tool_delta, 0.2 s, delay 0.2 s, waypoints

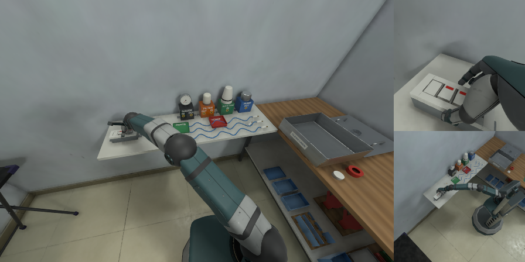R -447 570 563, -52 85 -10, -22 -1 98, 40, tips 15 8 124, 13 82 125, 6 45 63. Base. Camera 623, 0 71 71, 100 0 0

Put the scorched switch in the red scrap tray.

R501499498501500500513t501492501i501511500m500499510 B500500501
